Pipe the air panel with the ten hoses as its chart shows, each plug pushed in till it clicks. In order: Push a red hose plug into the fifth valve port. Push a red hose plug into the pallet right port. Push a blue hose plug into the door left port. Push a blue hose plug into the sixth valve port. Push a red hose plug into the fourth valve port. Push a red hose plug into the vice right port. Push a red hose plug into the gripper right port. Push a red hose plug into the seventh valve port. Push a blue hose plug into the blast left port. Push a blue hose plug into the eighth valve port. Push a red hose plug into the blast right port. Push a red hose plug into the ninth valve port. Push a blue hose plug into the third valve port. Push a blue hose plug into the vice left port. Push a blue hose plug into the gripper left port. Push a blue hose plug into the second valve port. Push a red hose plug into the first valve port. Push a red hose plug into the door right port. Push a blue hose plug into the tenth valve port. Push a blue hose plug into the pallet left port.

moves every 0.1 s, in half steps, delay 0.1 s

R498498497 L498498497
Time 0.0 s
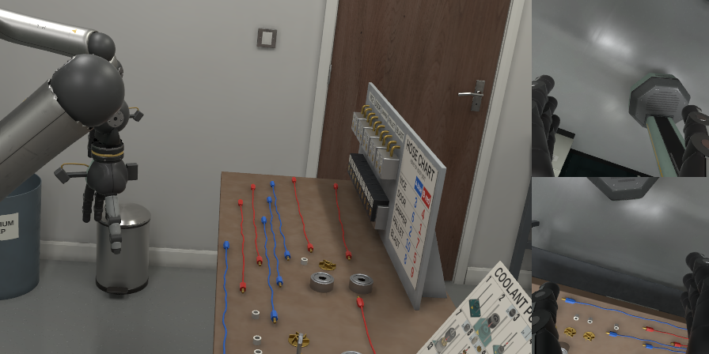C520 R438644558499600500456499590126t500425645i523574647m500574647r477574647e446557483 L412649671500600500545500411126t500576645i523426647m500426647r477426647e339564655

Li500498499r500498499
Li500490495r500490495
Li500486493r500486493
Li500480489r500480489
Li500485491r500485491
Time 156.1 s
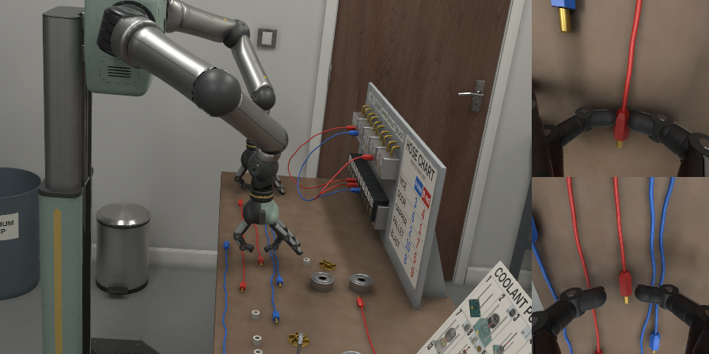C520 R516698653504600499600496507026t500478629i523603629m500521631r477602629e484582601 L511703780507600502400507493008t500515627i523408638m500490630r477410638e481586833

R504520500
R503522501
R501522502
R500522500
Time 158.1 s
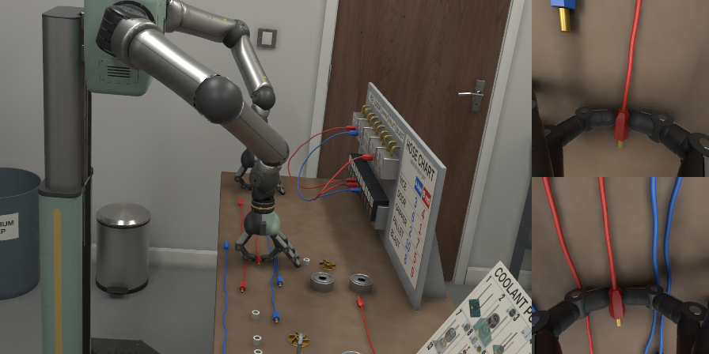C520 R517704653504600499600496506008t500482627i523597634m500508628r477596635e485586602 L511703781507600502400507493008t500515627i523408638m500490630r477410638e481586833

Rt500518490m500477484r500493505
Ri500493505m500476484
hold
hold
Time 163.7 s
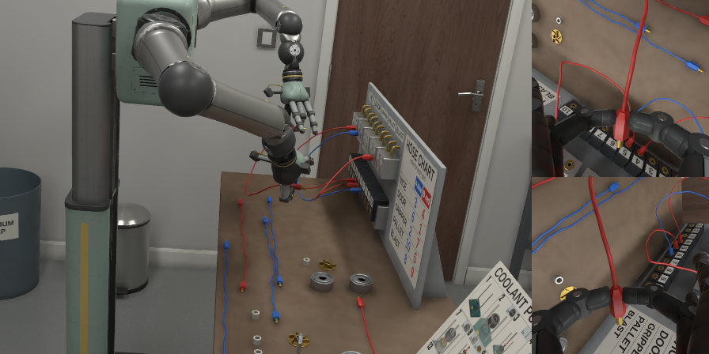C520 R534653660524571566524430567008t500483629i523579645m500508629r477579645e471571559 L535637737515593467460536584008t500515627i523413641m500490630r477422645e495554827

hold
hold
R500498500
hold
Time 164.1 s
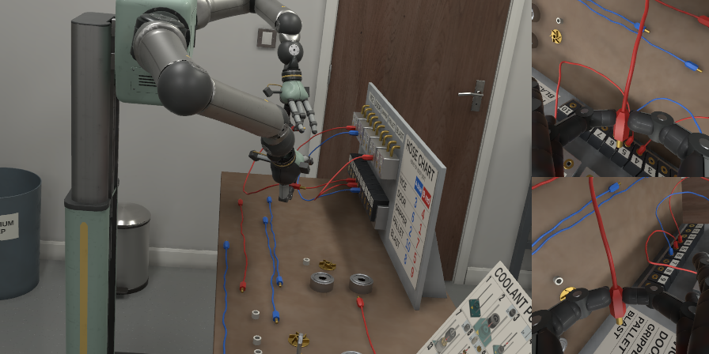C520 R534653661524571566524430567008t500483629i523579645m500508629r477579645e472571559 L536637737515593467460536584008t500515627i523413641m500490630r477422645e495554827

hold
hold
hold
hold
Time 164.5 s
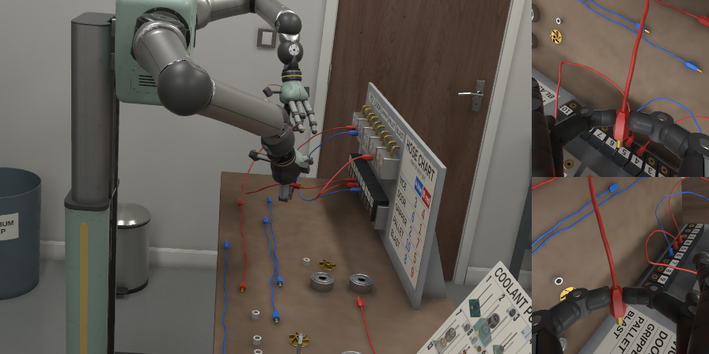C520 R534652661524571566524430567008t500483629i523579645m500508629r477579645e471571559 L535637737515593467460536584008t500515627i523413641m500490630r477422645e495554827

R505504504502498499500 L503498501503502501500
R515512510503494498500 L510498501508506502500
R539526523510488497500 L525498504521512504500
R563542535516484495500 L543500505531520505500
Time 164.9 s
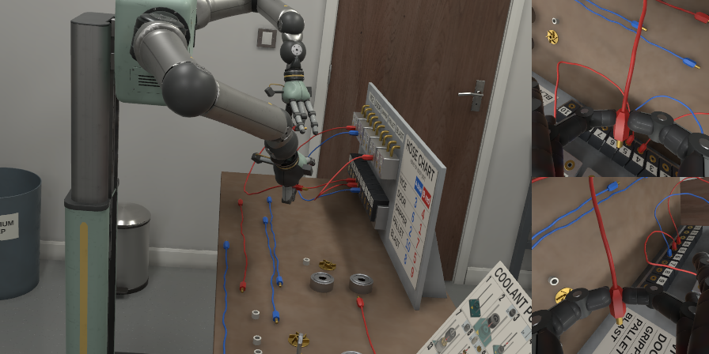C520 R538655663522568569520427565008t500483629i523579645m500508629r477579645e477573561 L538637738512596474464529589008t500515627i523413641m500490630r477422645e500551822

R578554542518478494500 L554500505539526507500
R585558545519476493500 L557500506542528508500e570446384
R587560548521476492500 L556498504542528508500e560430366
R583558549519478493500 L555498507544526507500e548434357
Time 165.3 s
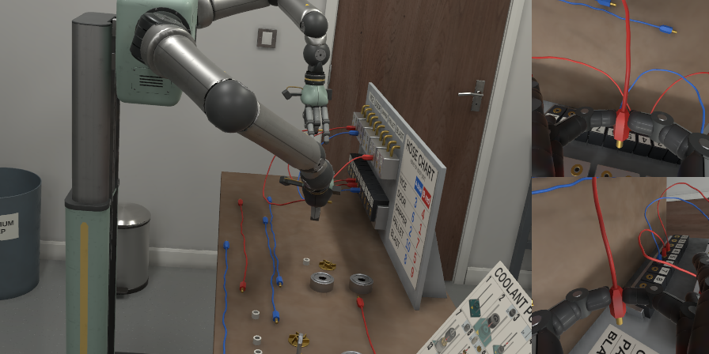C520 R557669674511556582506417556007t500483629i523579645m500508629r477578645e498583574 L551637739503600502483498598008t500515627i523413641m500490630r477422645e515539798

R582550544515482494500 L556502511538524505500e538464368
R583544541510488494500 L558512512530520503500
R572536546 L560526515520512502500
R558528554502500499500 L560538518
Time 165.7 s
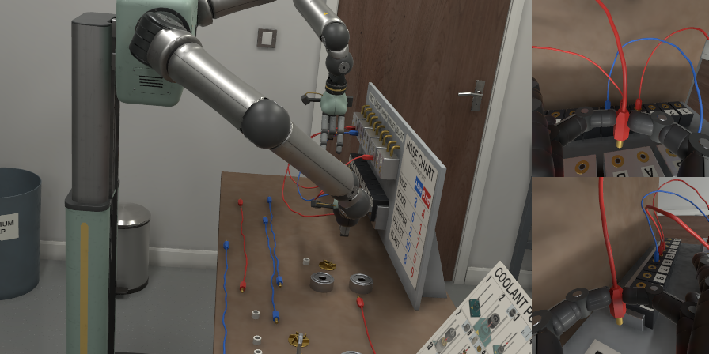C520 R574679683504548587498413548007t500483629i523579645m500508629r477578645e512594594 L565640742501597525497475597008t500515627i523413641m500490630r477422645e522537774

R533514567 L550538517502502499500
R510506580 L534532515
R498500587 L514518508
R492500588e524510556 L502508503
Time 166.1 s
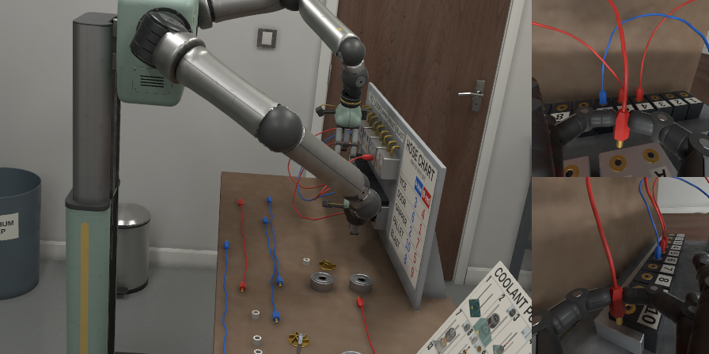C520 R579682700504548588498412548007t500483629i523579645m500508629r477578645e518599606 L573647745501597526498474597008t500515627i523413641m500490630r477422645e524543770

R492500588t500519488i500499500m500475483r500499500 L499502503
R495502589497500499500
R494502592
R494502587
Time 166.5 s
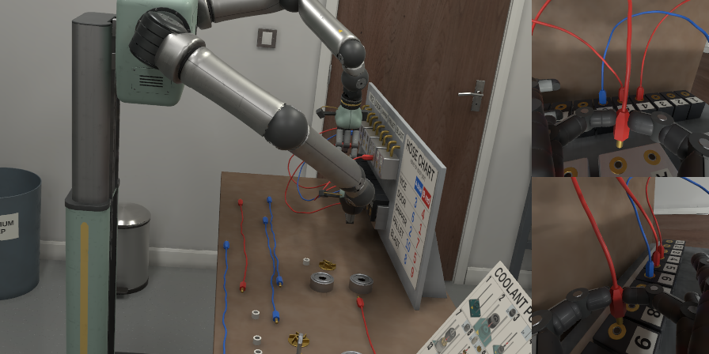C520 R579682720504549587498413549007t500483629i523578645m500508629r477577645e522601618 L574648745501597526498474597008t500515627i523413641m500490630r477422645e524543770

R492504577
R491506563
R492504545
R493502527
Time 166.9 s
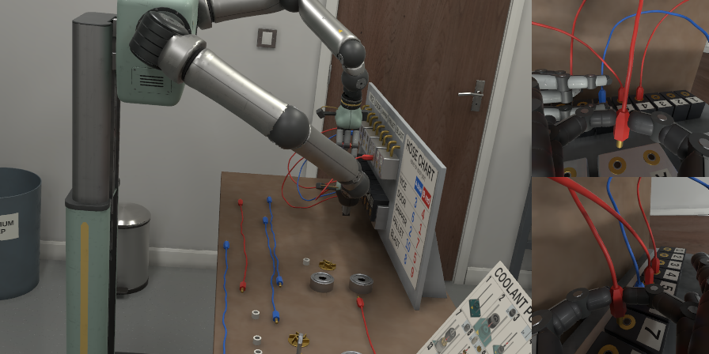C520 R577684734504549587498413549007t500483629i523578645m500508629r477577645e523604629 L574648745501597526498474597008t500515627i523413641m500490630r477422645e524543770

R496500512
R498500504
hold
hold
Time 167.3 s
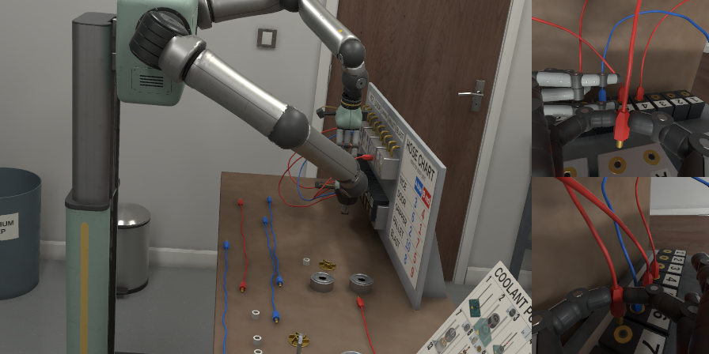C520 R577684736504549587498413549007t500483629i523578645m500508629r477577645e523605631 L574648745501597526498474597008t500515627i523413641m500490630r477422645e524543770

hold
hold
hold
R496496498
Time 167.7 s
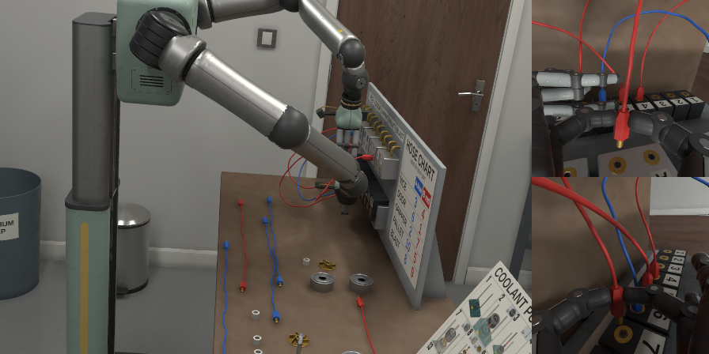C520 R577684736504549587498413549007t500483629i523578645m500508629r477577645e523605630 L574648745501597526498474597008t500515627i523413641m500490630r477422645e524543770

L496498498
hold
hold
hold
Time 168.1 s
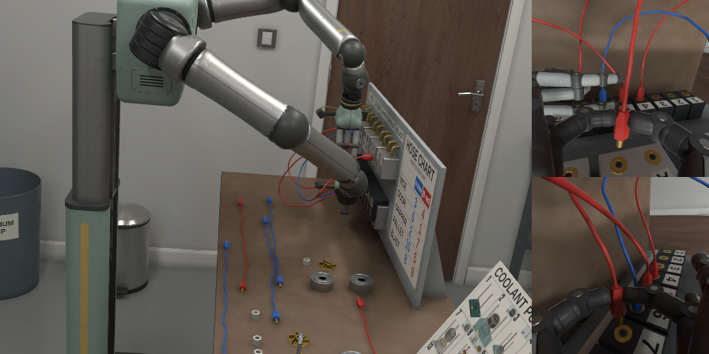C520 R577684736504549587498413549007t500483629i523578645m500508629r477577645e523605630 L574648744501597526498474597008t500515627i523413641m500490630r477422645e524543770

hold
hold
R505496501502502499500 L510498501501500497500
R515494502502504499500 L522498501500500496500
R517496501 L524498502501500497500
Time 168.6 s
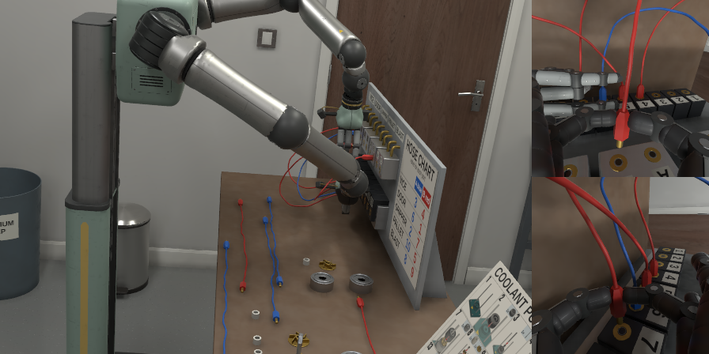C520 R579684736506548588498412548007t500483629i523578645m500508629r477577645e523605631 L576647745503597526498474597008t500515627i523413641m500490630r477422645e525544769

R515498502 L519496500
R512498504 L516496500
R509500507 L513498502
R507502508 L508502502
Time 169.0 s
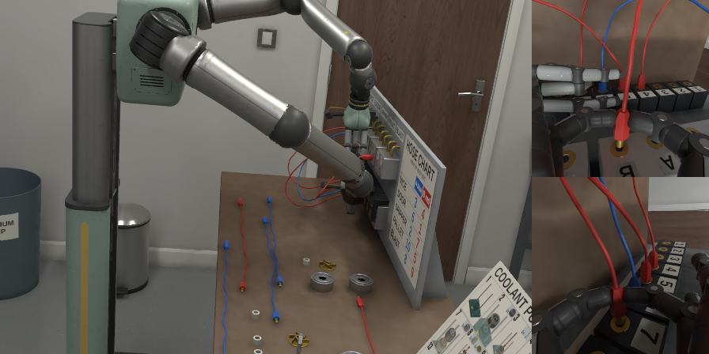C520 R583684737506548588498412548007t500484629i523578645m500508629r477577645e523605635 L581647745503596526497474597008t500515627i523413641m500490630r477422645e525545766

R506502506 L508504502
R507498500 L509506504
R510496497 L509506504
R513494495499504498500 L508502502
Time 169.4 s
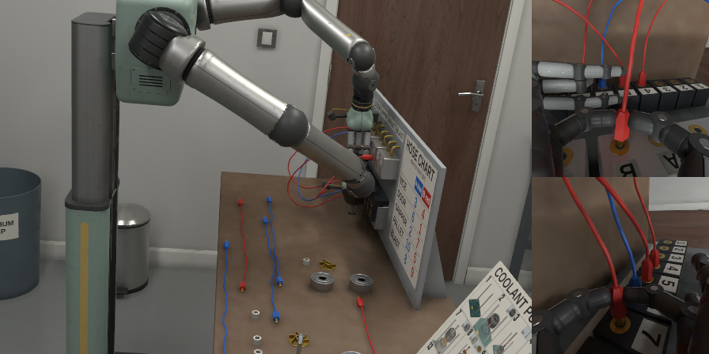C520 R583684737505548588498412548007t500484629i523578645m500508629r477577645e523605637 L583648745503596526497474597008t500515627i523413641m500490630r477422645e526547764

R515492491501506497500 L506498499
R515492491501504497500 L508496493499508498500
L508496490500514500500
L509496492500510500500
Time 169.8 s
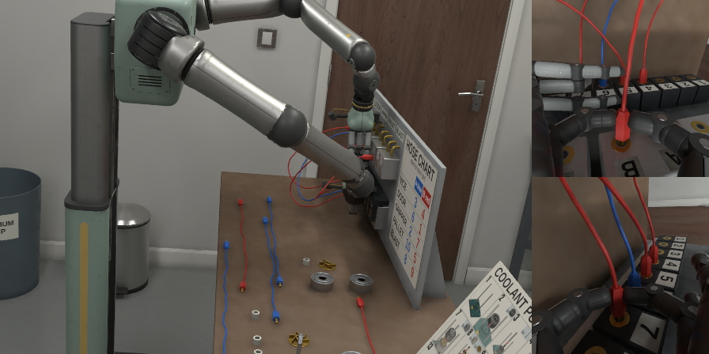C520 R584684736508548587499412548007t500484629i523578645m500508629r477577645e523605636 L583648745504596526502474597008t500515627i523413641m500490630r477422645e526547764

hold
hold
hold
hold
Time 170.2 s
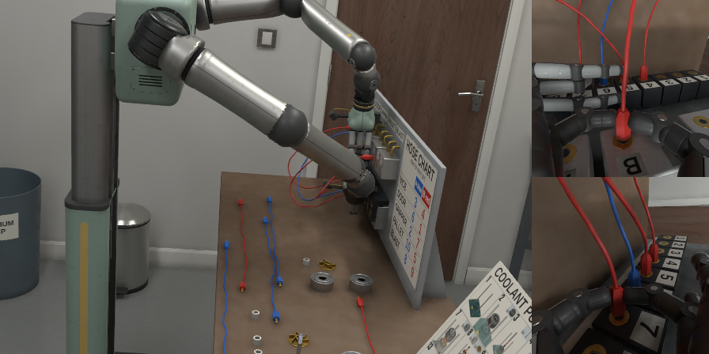C520 R584684736508548587499412548007t500484629i523578645m500508629r477577645e523605636 L584648745505596526503474597008t500515627i523413641m500490630r477422645e526547764

hold
R511496496500506496500 L512498488500514496500
R518496494500510493500 L519500484500522493500
R522494494501508495500 L521498485499516494500
R526494494 L523498488499508498500t500485491m500524481e504514491
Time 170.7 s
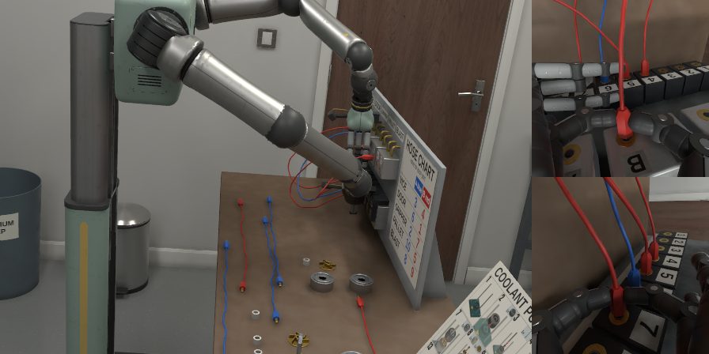C520 R584684737513548587498412548007t500483629i523578645m500508629r477577645e522606634 L585648744510596525511474596008t500516627i523413641m500490630r477422645e525546765

R527496495 L526500489
R530496496 L526502489
R532494495 L526500489
R533494492
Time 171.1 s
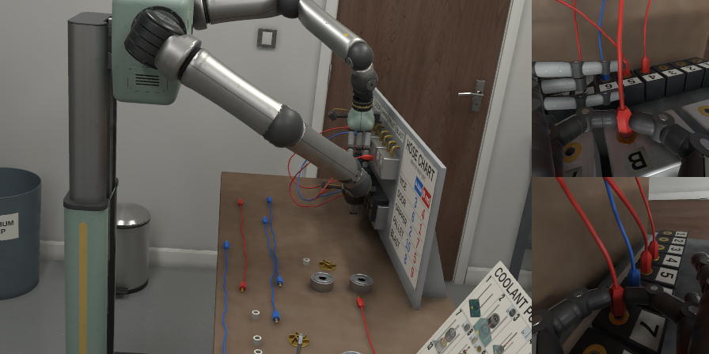C520 R585684737512548587499412548007t500484629i523578645m500508629r477577645e522607636 L585648744510596525511473596008t500516627i523413641m500491629r477422645e526548764

R534494491 L526500489
L522500489500504500500
hold
hold
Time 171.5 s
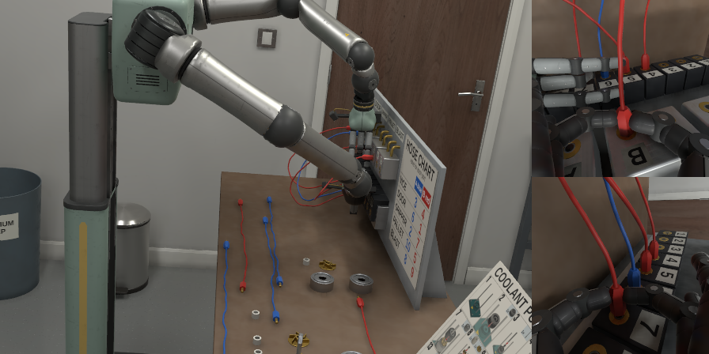C520 R585684737512548587499412548007t500484629i523578645m500508629r477577645e522607636 L586648744511596525512473596008t500517628i523413641m500491629r477422645e526548764

hold
R533492489
L522500489
R531490489
R528488488 L523502491
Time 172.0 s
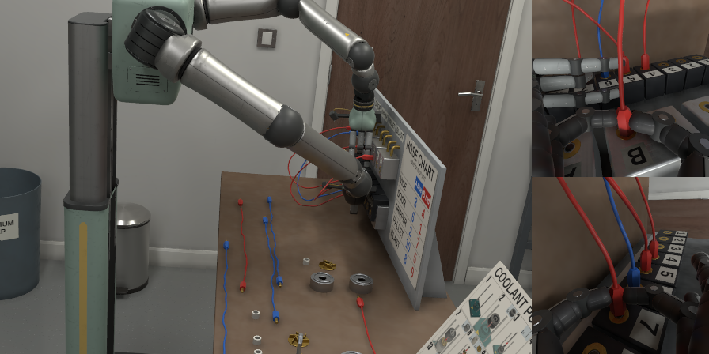C520 R585683736513548587499412548007t500484629i523578645m500508629r477577645e522607635 L586648744511596525512473596008t500516627i523413641m500491629r477422645e526548764

L523502488
R525490492 L523502488
R525492495 L523504488
R526492496 L523506488
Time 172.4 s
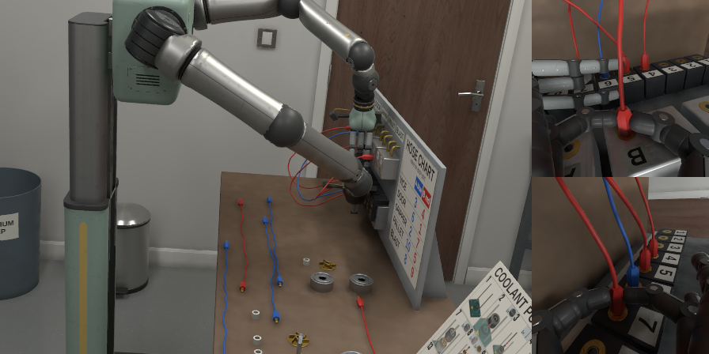C520 R585683736513548587499412548007t500483629i523578645m500508629r477577645e522606635 L587648744511596526512473596008t500516627i523413641m500491629r477422645e526548764

R527494498 L522508489
L523508491
R527496495 L523506491
R529496494 L523504491
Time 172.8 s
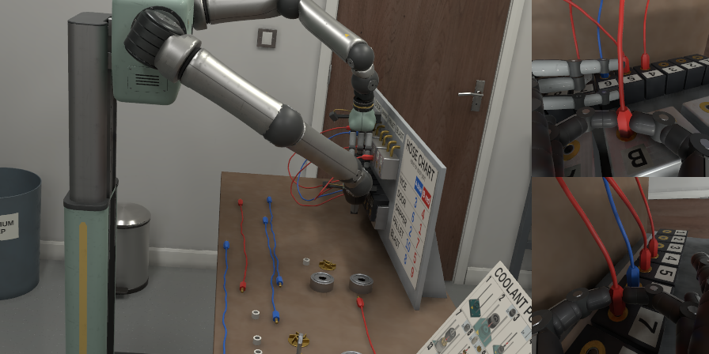C520 R585683736513548587499412548007t500483629i523578645m500508629r477577645e522607636 L586648744511596526512473596008t500517627i523413641m500491628r477422645e526548764

hold
R531494493 L523502491
R533494492
R535492493
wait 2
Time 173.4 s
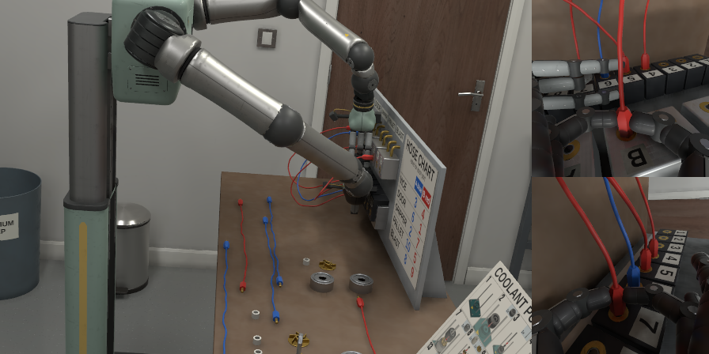C520 R585683736512548587499412548007t500483629i523578645m500508629r477577645e522607636 L586648744511596525512473596008t500517627i523413641m500491628r477422645e526548764

hold
R534492491
R533490489 L523502491
R531490489 L524502490
R524490490
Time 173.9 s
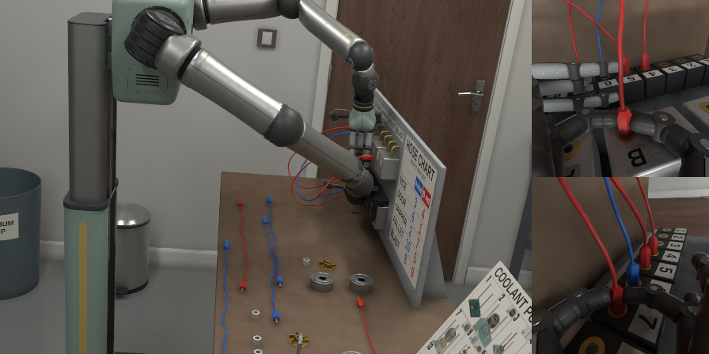C520 R586683736513548587499412548007t500483629i523578645m500508630r477577645e522606636 L587648745511596526512473596008t500516627i523413641m500491628r477422645e526548764

L523502488
R524490493
R526490496 L523506488
L523508488
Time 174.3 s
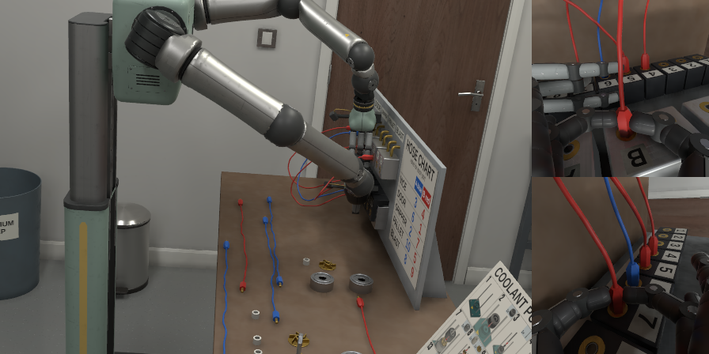C520 R586683736513548587499412548007t500483629i523578645m500508630r477577645e523606636 L587648745511596526512473596008t500516627i523413641m500491628r477422645e526548764

R525492499 L524510490
R526494501 Lm500522484
R527496498 L524508493
R527496495 L524506493
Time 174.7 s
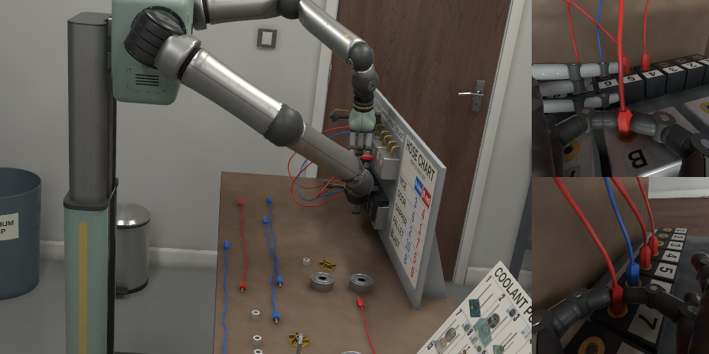C520 R586683736513548587499412548007t500483629i523578645m500508629r477577645e522606637 L587648745511596526512473596008t500517626i523413641m500491628r477422645e526549764

R529496494
L524504493
R528494493
R529492494 L524504490
hold
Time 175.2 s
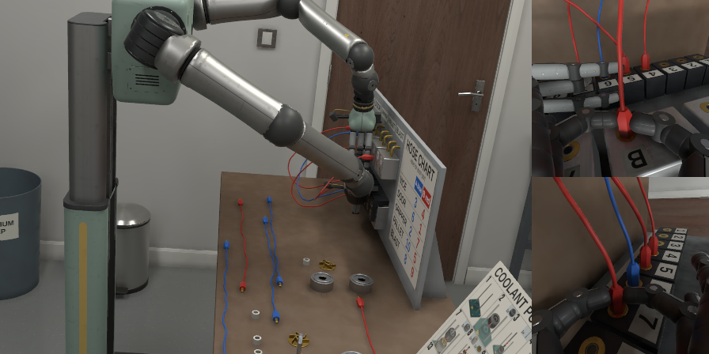C520 R586683736513548587499412548007t500483629i523578645m500508629r477577645e522606637 L587648745511596526512473596008t500517626i523413641m500491628r477422645e526548764

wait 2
R526492494 L521504492
R522494494 L516504492
R513496495 L509502492
R502496496t500514492m500480487 L500502493t500488494i500499499m500518489
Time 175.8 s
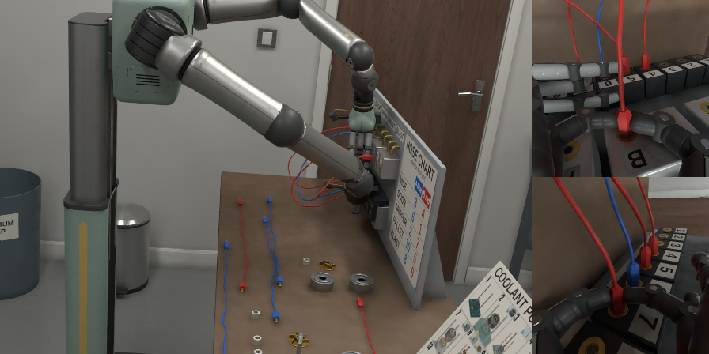C520 R586683736513548587499412548007t500483629i523578645m500508630r477577645e522606635 L586648745512596525512473596008t500517626i523413641m500491628r477422645e526548765

R498496497t500505497m500492496 L499502494t500496498m500507497
R495496496t500499500m500499500 L496502493t500501500i500499500m500501500
Rm500499500 Lm500499500
Rt500500499m500500499 L494500494
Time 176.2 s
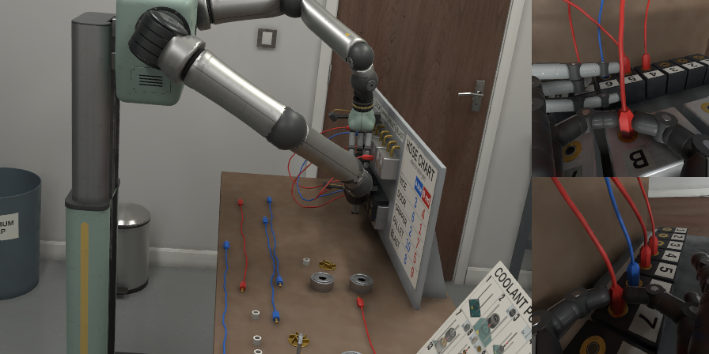C520 R586683736514547587498412548011t500481630i523578645m500509630r477577645e522606633 L586648744511596525512473596011t500520627i523414642m500491628r477422645e526547766

R494494490t500500499m500500499 L483496494t500499500m500499500
R489488478t500499499m500500499e506488478 L470490492i500500501m500499500
R485484460t500496499i500503499m500504499r500503499 L453474488t500503500i500499499m500494500r500497499
R480484440500500500500t500493499i500513493m500511500r500513493 L441458484t500506502i500492494m500490501r500488493
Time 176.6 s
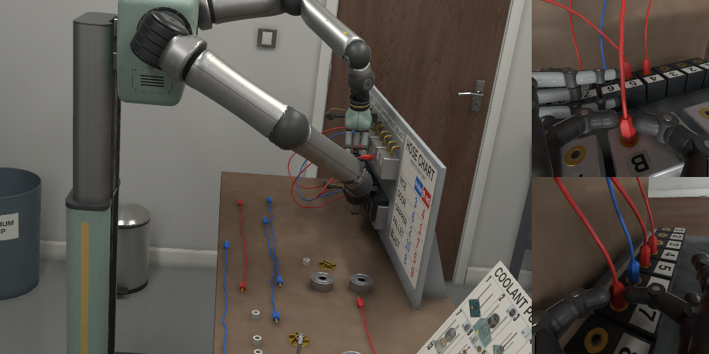C520 R585681731514548587498412548013t500480629i523579645m500511630r477578645e522604626 L581646743511596525513474596014t500520627i523412641m500489628r477422645e525544770

R473490428498502501500t500495500i500514492r500514492 L432446484500496500500t500505501i500490493r500486492
R471498424495508503500t500498500i500516489m500507501r500516490 L432442487496490500500t500502501m500494502r500486492e482460529
R472502433489520509500t500501501i500513491r500512492 L436458506489478497500r500489493e478464548
R471500447483530515500t500502500i500510493r500509493 L441482526483466494500t500499501i500491493r500491493e472470566
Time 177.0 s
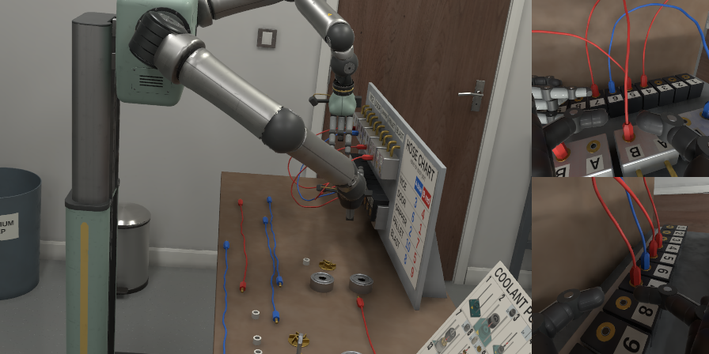C520 R579681715519552583505415552027t500476629i523596634m500520630r477595635e518601609 L567636741511597522505477597026t500524628i523405636m500480630r477405636e520535779

R470498462476538519500i500506495r500507495 L442500539479456492500r500493494e469488584
R470498465472542519500t500501500 L440508548477450493500i500496496
R469500463470544520500i500502498 L441512549474450492500t500499500i500497497r500497497
R469500460471546522500i500504496r500501499e506478494 L442514546473450490500
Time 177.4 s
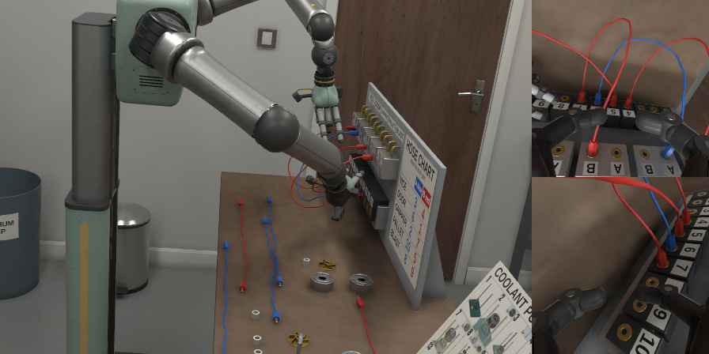C520 R573681706533570563535429561026t500477629i523600632m500521630r477602630e515597600 L554637750512599509469495595026t500523629i523399631m500480630r477399630e512535800

R470498457473546521500i500504496e513478506 L442512546476448491500r500499499e444540605
R474500453470546520500 L442512546476448491500e436542599
R476500452470546520500 L442512546476450491500
R477496451470544520500 L441512545476450491500
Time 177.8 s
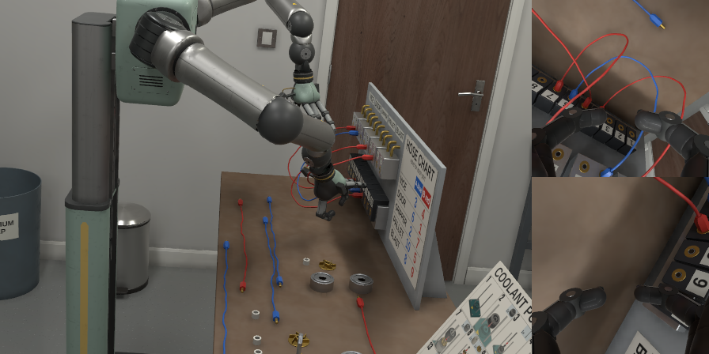C520 R568682695538586533566449556026t500477629i523600632m500521630r477602629e518593602 L542640760519598496435515575026t500523629i523398629m500480630r477398629e497543823

R481492444471546522500 L443512541476452491500
R484488442470546520500 L448512538479456492500
R485486439470546520500e533476559 L463508527485468495500
R485484439469546523500e539454570 L477504516491480496500
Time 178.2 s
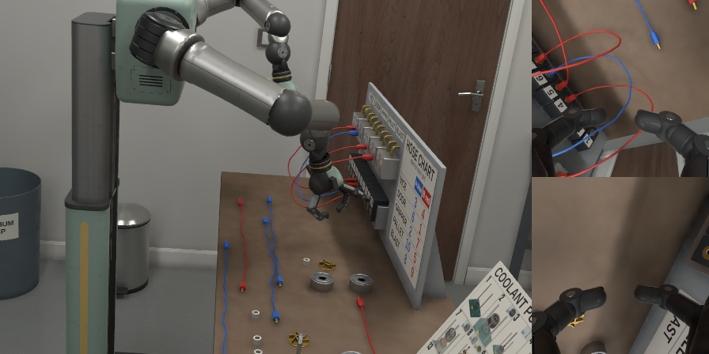C520 R563679682530595502588471537026t500477629i523600632m500521630r477603629e524589611 L531643768527596488417529547026t500523629i523398629m500480630r477398629e478552837

R484482438469546523500e538438568
R480478435471546522500e532434565 L497500499500498500500
R483476429475540520500e521438543
R488476426480532517500e511440519
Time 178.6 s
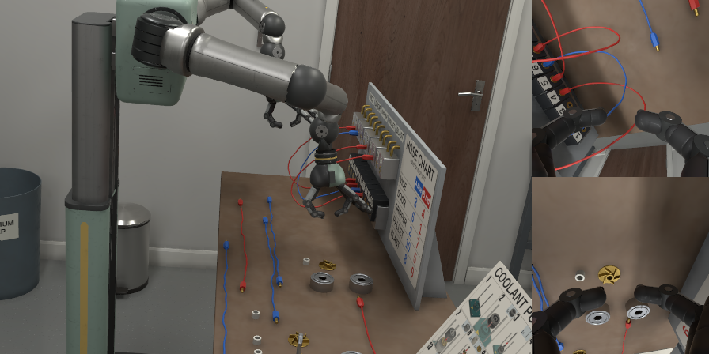C520 R560675668512596476599490510026t500477629i523600632m500521630r477603629e530576622 L531643769528595488415531543026t500523629i523398629m500480630r477398629e476553839

R492474421e503432489
R492466421501500502500e490422452 Le505494497
R473452432511482496500e471422417
R450442448519466493500e449440384
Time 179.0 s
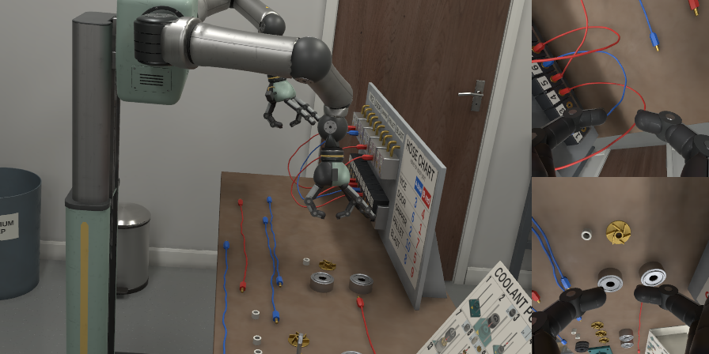C520 R557668652510596475599492510026t500477629i523600632m500521630r477603629e527559612 L531644769528595488415531543026t500523629i523398629m500480630r477398629e476553839

R437430461526458489500e424456361
R431428471530454487500e401474354
R431430474528454488500e384498360
R439434476526458489500e370508375
